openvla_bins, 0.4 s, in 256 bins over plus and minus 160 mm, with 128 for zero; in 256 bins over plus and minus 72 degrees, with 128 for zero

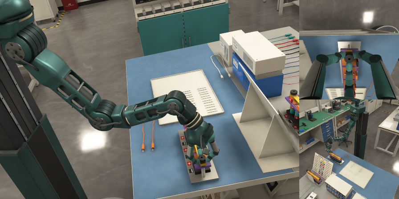R 186 204 987, 18 80 57, -89 -12 44, 26, tips 0 -20 153, 18 11 152, -19 11 153. Base. Camera 880, -18 -80 -57

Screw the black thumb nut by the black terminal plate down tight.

127 128 129 137 172 159 15 128 130 126 124 126 126 136 124 126 128 128 128
